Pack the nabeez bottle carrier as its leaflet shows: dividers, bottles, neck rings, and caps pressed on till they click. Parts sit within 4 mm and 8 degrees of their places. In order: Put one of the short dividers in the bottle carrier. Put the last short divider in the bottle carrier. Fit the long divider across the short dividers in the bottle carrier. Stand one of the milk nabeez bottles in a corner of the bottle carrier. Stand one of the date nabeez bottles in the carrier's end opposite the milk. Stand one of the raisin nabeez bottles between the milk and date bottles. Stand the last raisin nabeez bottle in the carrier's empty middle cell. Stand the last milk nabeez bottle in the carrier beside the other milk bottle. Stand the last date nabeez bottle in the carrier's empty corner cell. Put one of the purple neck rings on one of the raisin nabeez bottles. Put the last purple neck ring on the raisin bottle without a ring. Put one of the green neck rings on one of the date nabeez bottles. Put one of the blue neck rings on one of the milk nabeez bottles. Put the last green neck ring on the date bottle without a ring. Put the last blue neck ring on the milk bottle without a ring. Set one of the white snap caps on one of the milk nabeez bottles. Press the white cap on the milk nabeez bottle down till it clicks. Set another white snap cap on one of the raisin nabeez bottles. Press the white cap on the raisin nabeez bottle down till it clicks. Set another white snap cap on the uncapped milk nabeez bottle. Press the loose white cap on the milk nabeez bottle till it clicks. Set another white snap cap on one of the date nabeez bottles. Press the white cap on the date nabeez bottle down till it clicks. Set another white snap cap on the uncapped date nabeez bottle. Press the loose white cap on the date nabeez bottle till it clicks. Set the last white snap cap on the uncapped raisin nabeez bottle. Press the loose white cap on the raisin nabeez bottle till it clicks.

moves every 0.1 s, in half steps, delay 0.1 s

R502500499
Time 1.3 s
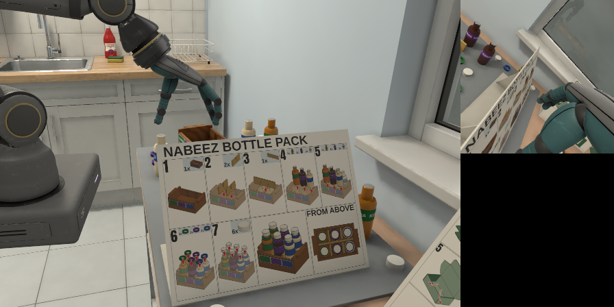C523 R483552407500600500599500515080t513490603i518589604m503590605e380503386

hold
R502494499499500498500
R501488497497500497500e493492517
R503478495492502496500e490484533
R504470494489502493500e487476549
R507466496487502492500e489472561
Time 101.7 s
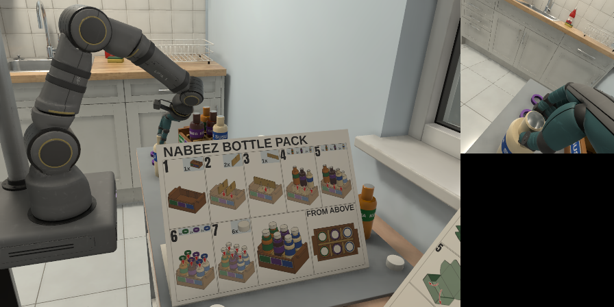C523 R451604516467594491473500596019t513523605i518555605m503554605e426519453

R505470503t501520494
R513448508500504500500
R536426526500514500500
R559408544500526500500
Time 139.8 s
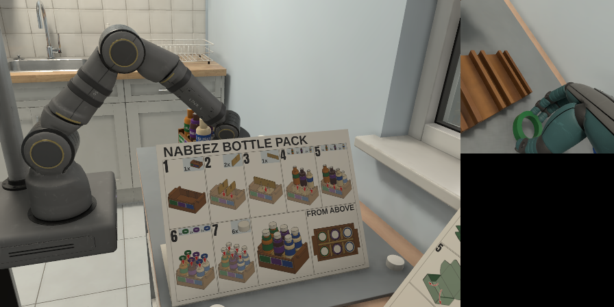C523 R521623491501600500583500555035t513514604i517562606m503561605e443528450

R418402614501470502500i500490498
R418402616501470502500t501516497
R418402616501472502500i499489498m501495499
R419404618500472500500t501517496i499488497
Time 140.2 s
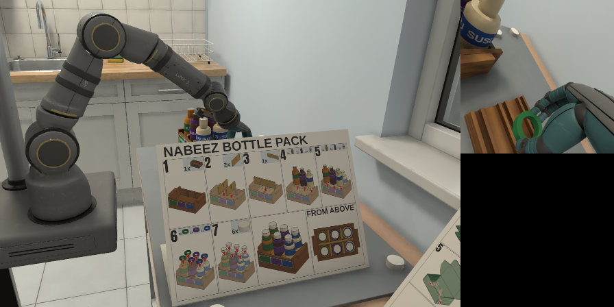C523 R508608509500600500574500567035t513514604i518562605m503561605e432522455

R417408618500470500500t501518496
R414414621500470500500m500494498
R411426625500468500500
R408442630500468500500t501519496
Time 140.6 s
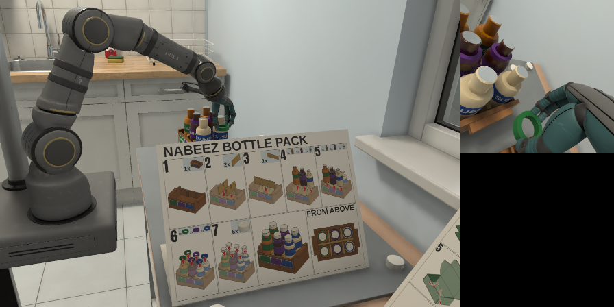C523 R496593528501600500562500578034t513514604i518562605m504561605e425520457

R406462635501466502500i500487497e493518549
R404476637501466502500
R406492635501466502500
R411502625500468500500
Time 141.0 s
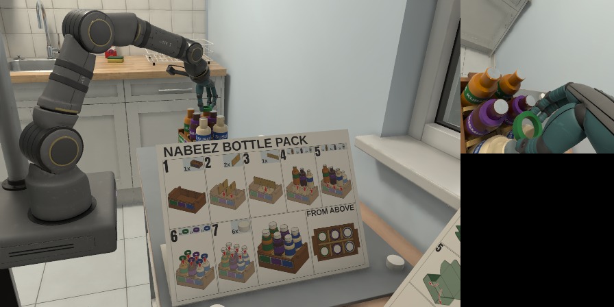C523 R481585549500600500548500588034t513514604i518562605m503561605e424522464

R433516596502476499500
R454526564502484499500
R477522531
R491514511
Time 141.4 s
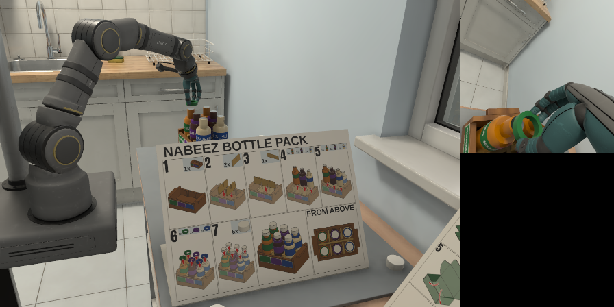C523 R469587566500600499534500594034t512514604i518562605m503561605e425527473

hold
hold
hold
hold
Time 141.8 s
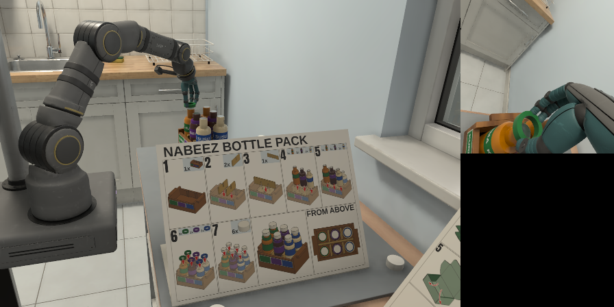C523 R468589567500600500533500594034t512514604i518562605m503561605e425528474

R505500496501500504500
R506504494504500505500
R506514494
R503522495
R503532497501500502500
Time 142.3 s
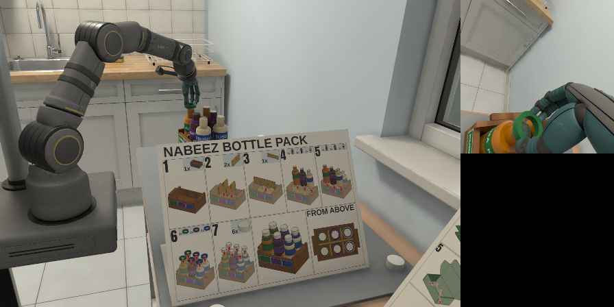C523 R468590567499600501533499594034t512514604i518562605m503561605e426528474

R501538497
R502540499
R501534497
R501526497
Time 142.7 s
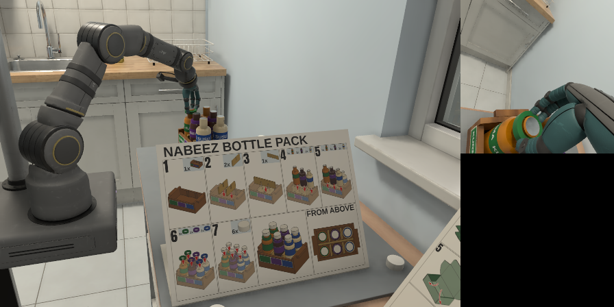C523 R469595567498600501533500594034t512514604i518562605m503561605e427529474

R501518497
hold
hold
hold
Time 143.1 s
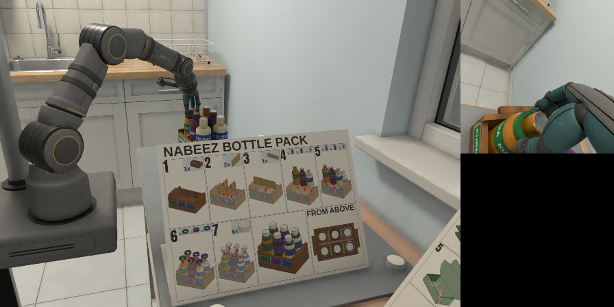C523 R469599567498600501533500594034t512514604i518562605m503561605e428530475

Rt501515497i499490498m500496499
Rt500505500i500497500m500499500
Rt500499500i500501500m500501500
Rt500499500i500501500m500501500
Rt500499500i500502500m500502500
Rt500498500i500502500m500503500
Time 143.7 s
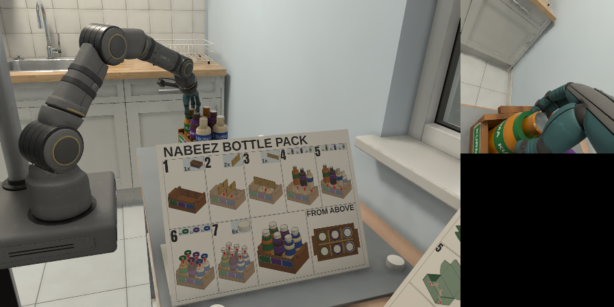C523 R469599567498600501533500594038t512512604i518564605m503562605e428530475

Rt500495500i500507500m500507500
Rt500490500i500511500m500512500
Rt500492500i500510500
hold
hold
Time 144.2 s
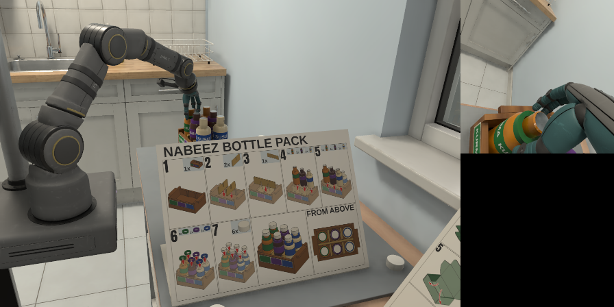C523 R469599567498600501533500594056t512505605i518573606m503573605e428530475

hold
R501494497
R503474495
R504448486500498500500
R516426454
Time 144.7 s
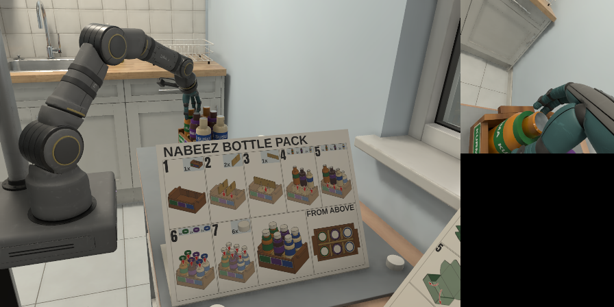C523 R469599567498600501533500594060t512503605i518575606m503575605e428529475

R529418415500496500500
R543436376500496500500
R551462350499494498500
R554490339
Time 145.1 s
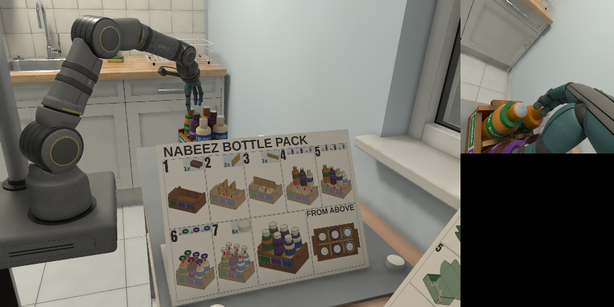C523 R472587557498600501531499595060t512503605i518575606m503575605e426524466

R555512334497494499500
R554538339
R552562346498494501500
R549586355
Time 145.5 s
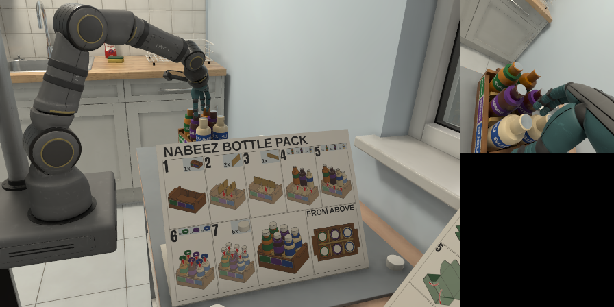C523 R480587532499600501529499596060t512503605i518575606m503575605e423518453

R546604365500494500500
R544616372
R542622379499496498500
R540622386497496499500e560524491
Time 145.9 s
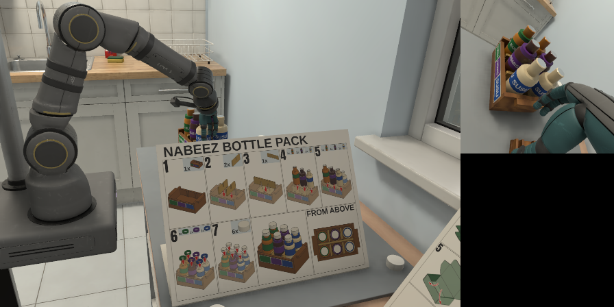C523 R487602510499600501526499597060t512503605i518575606m503575605e426518448

R535618396497496499500e566528491
R526600420
R518578446
R510548472
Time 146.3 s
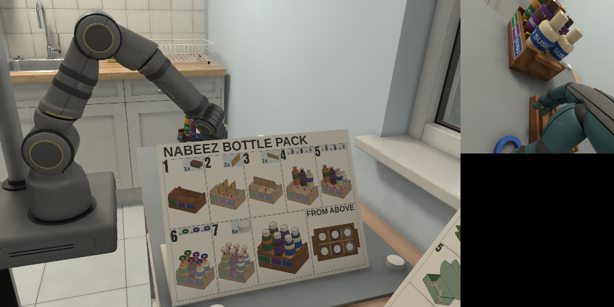C523 R493621494499600500524500597060t512503605i518575606m503575605e435522446

hold
hold
hold
R500500500
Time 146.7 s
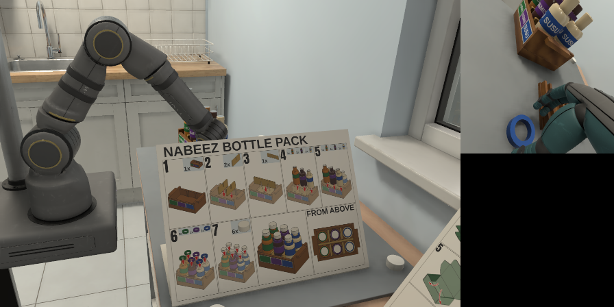C523 R494627490499600500524500597060t512503605i518575606m503575605e440524445

hold
R500506500t500505500i500496500m500495500
R500514500
R500522500499500498500m500495500
R500524500t500505500i500496500m500495500
R499520498t500504500i500496500m500495500
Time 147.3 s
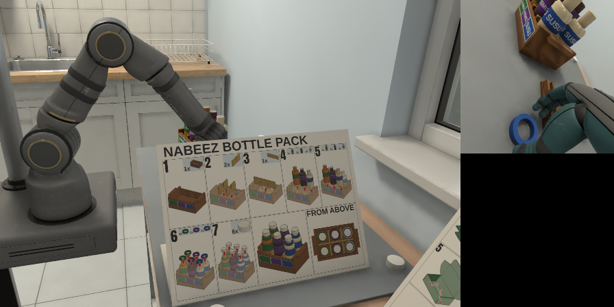C523 R494629490500600500524500597051t512507605i518572606m503570605e441525446

R499512498t500504500i500496500m500495500
Rt500504500i500495500m500495500
Rt500504500i500495500m500495500
Rt500504500i500495500m500495500
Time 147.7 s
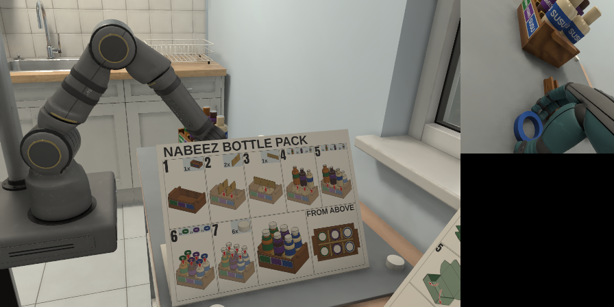C523 R494631490500600500524500597041t512512605i518566606m503564605e442526445

R502500499t500504500i500494500m500495500
Rt500499500i500494500m501500500
Rt500503500i500498500m500499500
Rt501511499i499495499m500497499
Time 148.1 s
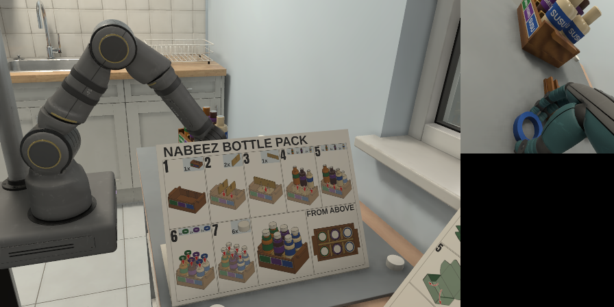C523 R494631490500600500524500597038t512511605i518562606m503562606e442526445

Rt501519496i499491497m500494498
R499486504t501515497i499492498m500495498
R497462511t501515497i500490498m501494498
R492430534
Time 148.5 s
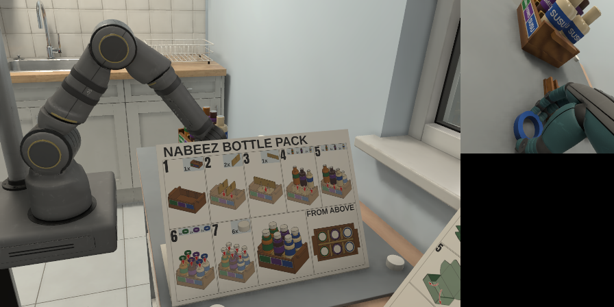C523 R494630490500600500524500597035t513514604i518562605m503561605e442526445

R483402564500502500500
R476384592500504500500m500494499
R471374611500506500500
R468370620500506500500
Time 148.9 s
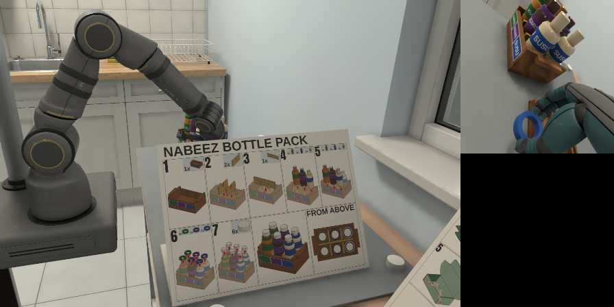C523 R492616500500600499525500597035t513514604i518562605m504561605e434521448

R467370623503506501500
R468374625503506501500
R468380626503508501500
R468402620
